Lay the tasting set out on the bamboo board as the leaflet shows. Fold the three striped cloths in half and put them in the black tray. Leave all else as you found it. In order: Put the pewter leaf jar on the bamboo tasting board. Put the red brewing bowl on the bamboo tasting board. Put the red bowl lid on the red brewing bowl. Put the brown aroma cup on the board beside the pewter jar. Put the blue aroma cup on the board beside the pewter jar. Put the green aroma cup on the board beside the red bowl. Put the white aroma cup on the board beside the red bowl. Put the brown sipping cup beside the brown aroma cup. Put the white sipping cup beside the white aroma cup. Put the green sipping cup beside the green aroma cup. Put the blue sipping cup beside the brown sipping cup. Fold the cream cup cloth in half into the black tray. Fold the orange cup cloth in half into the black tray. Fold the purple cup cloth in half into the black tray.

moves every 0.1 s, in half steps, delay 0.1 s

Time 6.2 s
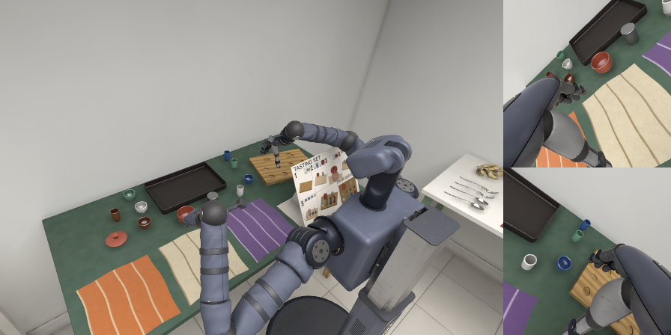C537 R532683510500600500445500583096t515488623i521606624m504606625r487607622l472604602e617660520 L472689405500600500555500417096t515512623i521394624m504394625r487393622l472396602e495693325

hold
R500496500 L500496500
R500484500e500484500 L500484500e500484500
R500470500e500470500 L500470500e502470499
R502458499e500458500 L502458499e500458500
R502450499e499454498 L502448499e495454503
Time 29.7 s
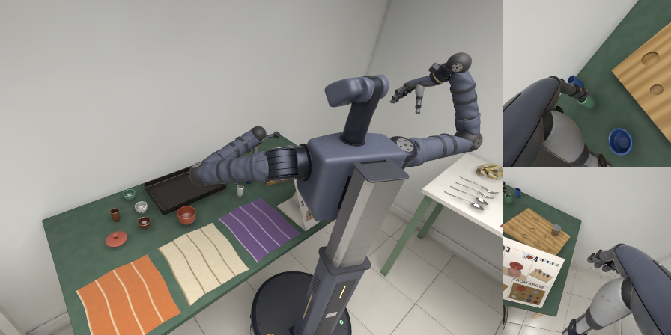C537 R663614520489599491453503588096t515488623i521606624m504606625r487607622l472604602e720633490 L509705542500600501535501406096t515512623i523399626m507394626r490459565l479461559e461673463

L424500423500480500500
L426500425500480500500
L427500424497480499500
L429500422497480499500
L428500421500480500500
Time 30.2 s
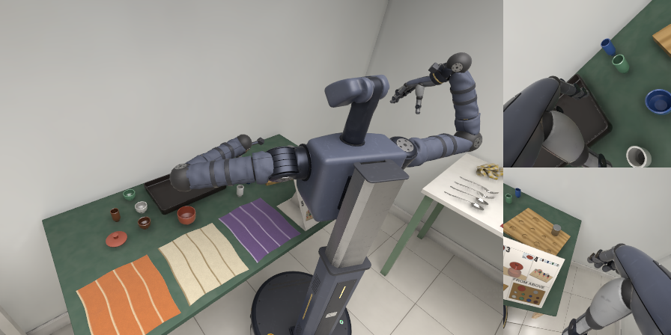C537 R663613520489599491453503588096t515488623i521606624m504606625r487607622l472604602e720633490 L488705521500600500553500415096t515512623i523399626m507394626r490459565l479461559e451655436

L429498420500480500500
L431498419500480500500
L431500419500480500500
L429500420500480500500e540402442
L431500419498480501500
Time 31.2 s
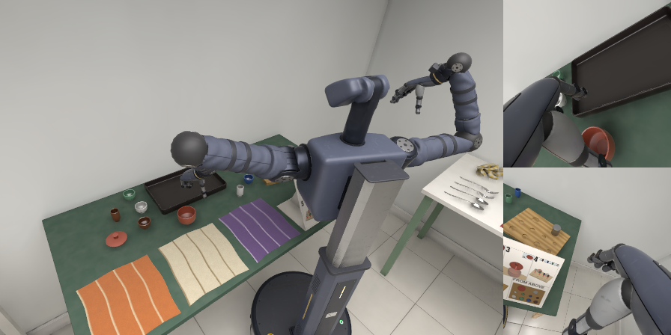C537 R664614520489599491453503588096t515488623i521606624m504606625r487607622l472604602e720633490 L450707477499600500581501441096t515512623i523399626m507394626r490459565l479461559e466605402

L468538463498490501500
L483536482
L496528493
L499516498
hold
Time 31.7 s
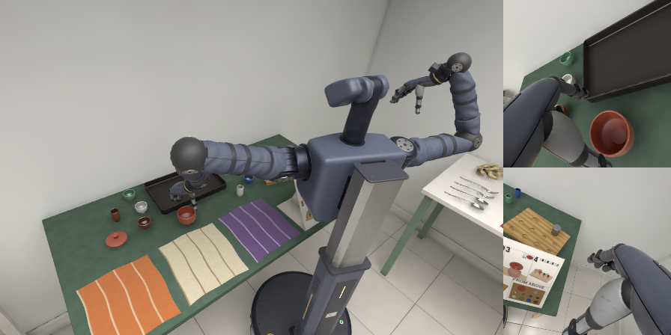C537 R663613520489599491453503588096t515488623i521606624m504606625r487607622l472604602e720633490 L442716468499600500585501447096t515512623i523398626m507394626r490459565l479461559e466608400

hold
hold
hold
hold
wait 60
L502522496501498497500
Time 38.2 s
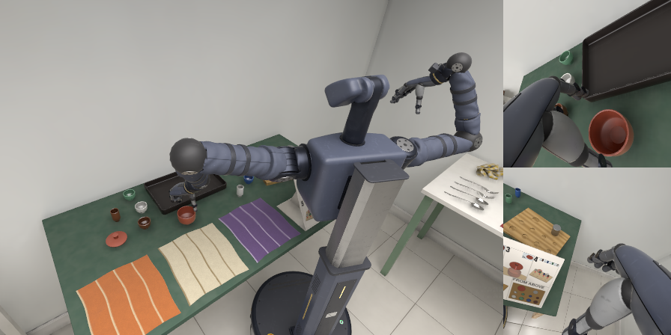C537 R663614520489599491453503588096t515488623i521606624m504606625r487607622l472604602e720633490 L442717468499600500585501447096t515512623i524397625m507394626r490459565l479461559e465609400

L504546492
L504556495
L500556500
L500548500
L500534500
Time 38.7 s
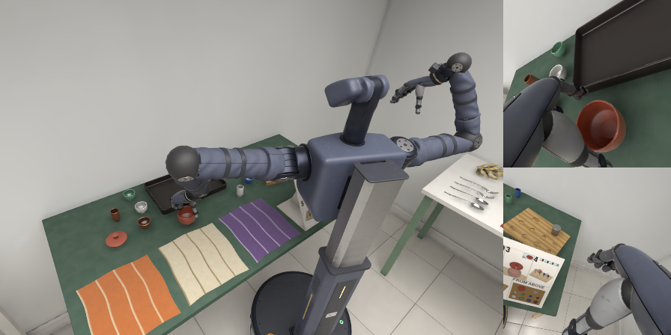C537 R663613520489599491453503588096t515488623i521606624m504606625r487607622l472604602e720633490 L443728467501600500585500448096t515512623i524397625m507394626r490459565l479461559e461617403

L500516500
hold
hold
Lt500490502i500504501m500504500
Lt500489502
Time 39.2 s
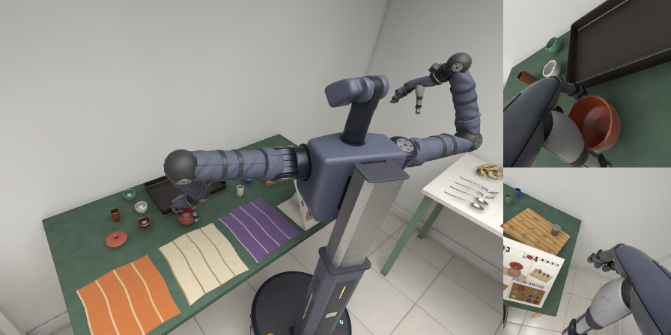C537 R664614520489599491453503588096t515488623i521606624m504606625r487607622l472604602e720633490 L443732467500600500585500448096t515512623i524397625m507394626r490459565l479461559e459621405

Li500503500m500504500
Lt499495500i500497499m500504500
Lt499496500i500493498m500504500
Lt500496500m500504500
Lt500495500m500504500
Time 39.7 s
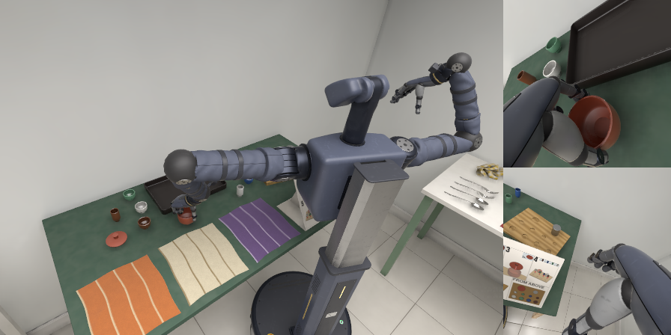C537 R663614520489599491453503588096t515488623i521606624m504606625r487607622l472604602e720633490 L443732467500600500585500448083t515499624i523401626m507402626r490459565l479461559e459621405

Lt500501500m500504500
Lt500501500m500504500
Lm500504499
L500500500m500504500
Lm500505500
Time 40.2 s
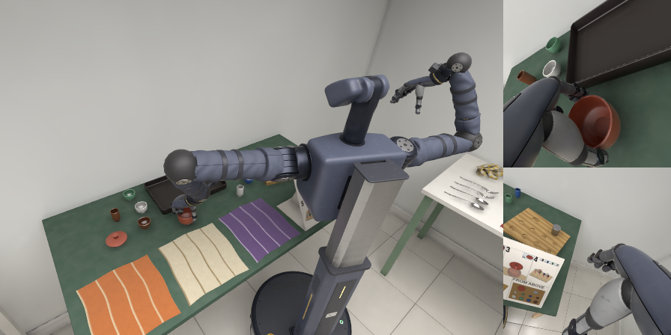C537 R663614520489599491453503588096t515488623i521606624m504606625r487607622l472604602e720633490 L443732467500600500585500448081t515499624i523398626m507408625r490459565l479461559e459621405

Lm500505500
Lm500505500
Lm499500500
Lt500493501i500501501m500503500
Lt500486500i500504501m500506499r500500497l500500497
Lt501482500i500507502m500509499
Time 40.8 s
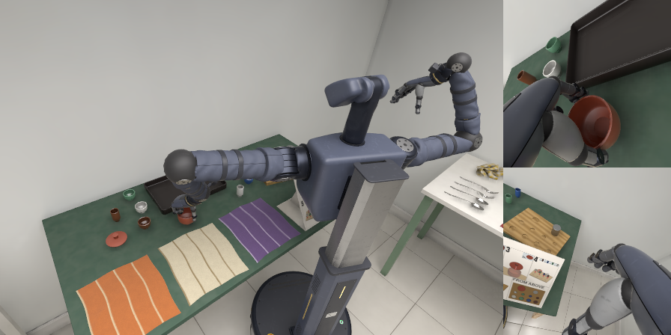C537 R663614520489599491453503588096t515488623i521606624m504606625r487607622l472604602e720633490 L443732467500600500585500448078t515498625i523398626m506412625r490459565l479461559e459621405

Lr500500497l501500497
Lt500485499i500505501m500513498r500500497l501499498
Ll501499498
Lr500500497l500500498
Lt500484500l500500498
L500498500i500501500r500499497l500500498
L500486500
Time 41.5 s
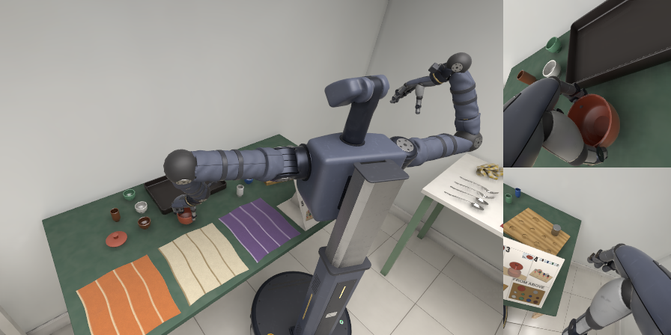C537 R663614520489599491453503588096t515488623i521606624m504606625r487607622l472604602e720633490 L443732467500600500585500448072t516495624i523405627m506412625r490460559l479460554e459621405

L500470500r500499498l500499498
L500452500
L505438504
L514426517500504500500t499484499r499499499l500499499
L525422534500510500500
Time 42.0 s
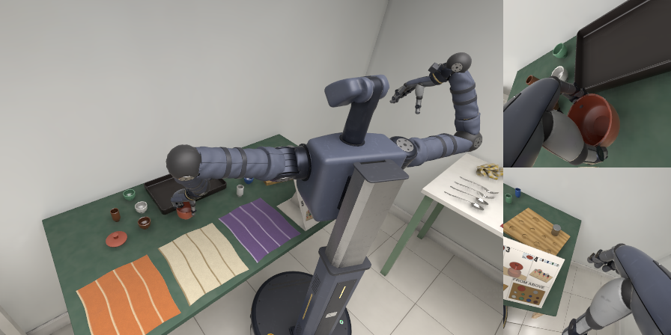C537 R663613520489599491453503588096t515488623i521606624m504606625r487607622l472604602e720633490 L443723467500600500585500448072t516495625i523405627m506412625r490458557l478459551e463613401

L540434553500514500500
L551450569500516500500
L558470579500520500500
L560484583500520500500
L561492584500520500500
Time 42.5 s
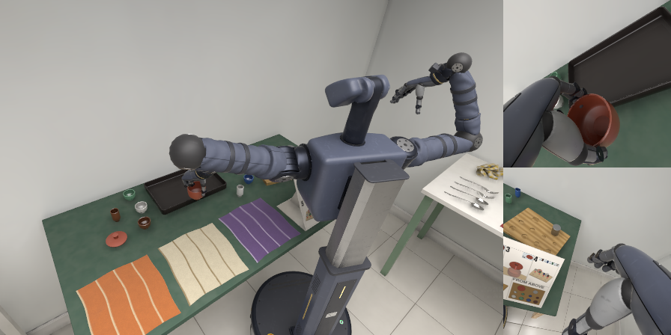C537 R664614520489599491453503588096t515488623i521606624m504606625r487607622l472604602e720633490 L455707483500600500577500437071t516495625i523405627m506412625r489458556l478458551e464608404

L561498584500520500500
L561500584502522499500
L563500583502522499500
L563498583500520500500
L563498583500520500500
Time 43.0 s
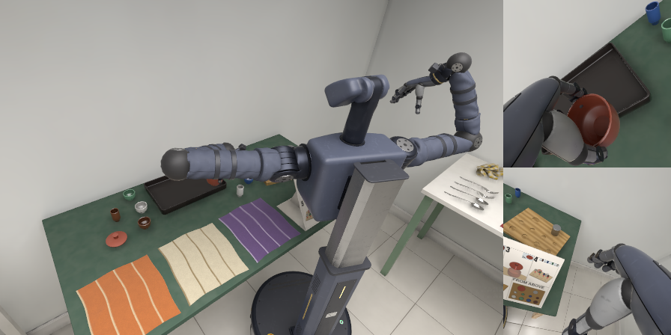C537 R663613520489599491453503588096t515488623i521606624m504606625r487607622l472604602e720633490 L472706506500600500563500423071t515495625i523405627m506412625r489458556l478458551e453630418

L564500585503520501500
L564500585503520501500
L564498582500520500500
L566498581500522500500
L566500581501522502500e530558595
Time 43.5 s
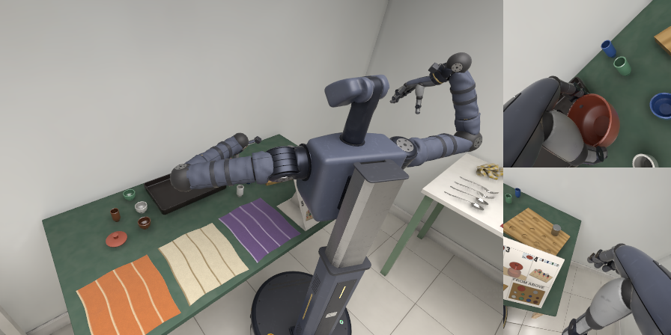C537 R663613520489599491453503588096t515488623i521606624m504606625r487607622l472604602e720633490 L489706529500600500547500412071t515495625i523405627m506412625r489458556l478458551e453660442

L566498581503520501500
L566498581502520499500
L568500580500520500500
L568500580500520500500
L565498579502520499500
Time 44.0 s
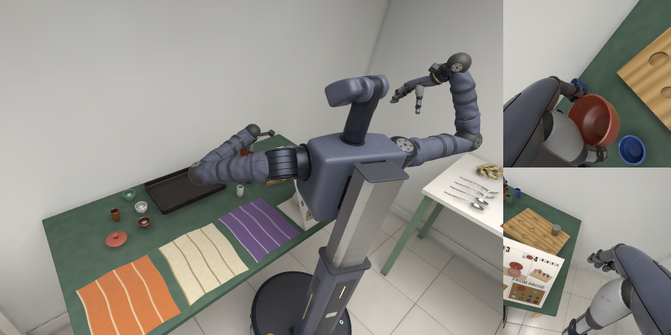C537 R663614520489599491453503588096t515488623i521606624m504606625r487607622l472604602e720633490 L508706551500600499529499404071t515495625i523405627m506412625r489458556l478458551e463674467

L565500579502520499500t498485500r500499500
L567502578503520501500
L567510578503522501500e553498568
L564518578502520499500
L557534570502518499500
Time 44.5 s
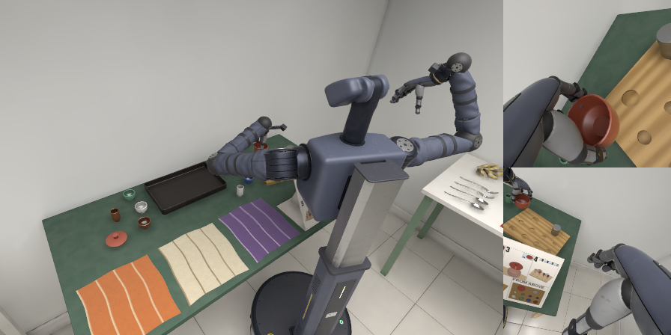C537 R663614520489599491453503588096t515488623i521606624m504606625r487607622l472604602e720633490 L526707573500600500509500400072t514495625i523405627m506412625r490457556l478458551e478676488

L549550559502514499500
L529558536502508499500
L513556516502504499500
L502546503
L497530499
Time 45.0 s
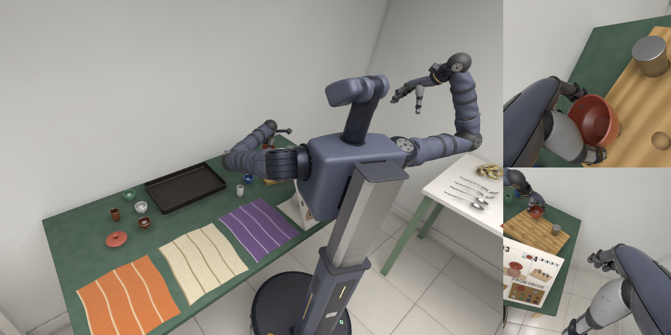C537 R664614520489599491453503588096t515488623i521606624m504606625r487607622l472604602e720633490 L538720587500600499497499400072t514495625i523405627m506412625r490457556l478458551e490679497

L497516499t501484499m500512499
L500504500
hold
hold
hold
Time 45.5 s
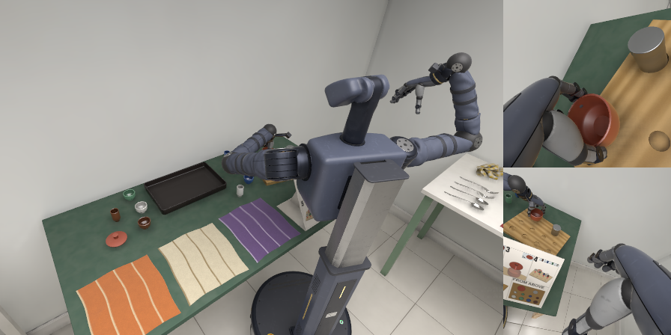C537 R664614520489599491453503588096t515488623i521606624m504606625r487607622l472604602e720633490 L537724587500600500498500400071t515494625i523405627m506411625r490457556l478458551e491681496

hold
hold
L497498499
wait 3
L501504502
L501510502
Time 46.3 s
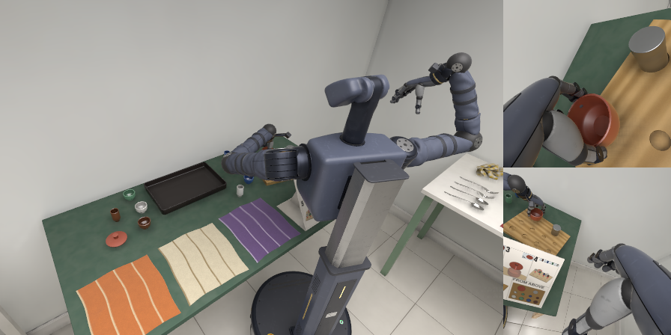C537 R663614520489599491453503588096t515488623i521606624m504606625r487607622l472604602e720633490 L537724587500600500498500400071t515494625i523405627m506411625r490457556l478458551e490681496

L501514502
L500514500
L500512500
L500510500
hold
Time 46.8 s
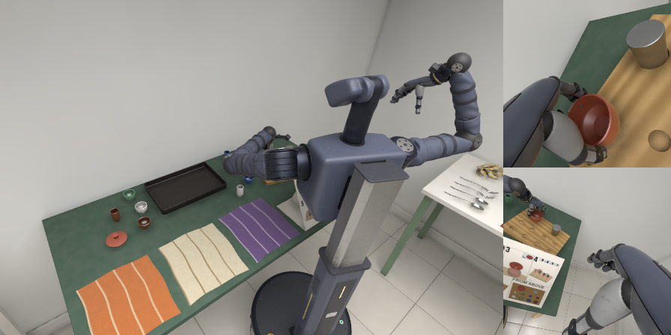C537 R663614520489599491453503588096t515488623i521606624m504606625r487607622l472604602e720633490 L537728587501600500498500400071t515494625i523405627m506411625r490457556l478458551e491683496

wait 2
Lt500493500i500501500m500507499
Lt500501500i500501500m500501500
Lt500501500i500498500m500498500
Lt500502500i500496500m500497500
Lt500503500i500496499m500496500
Lt500511500i500497499m500490500r500501502l500501501
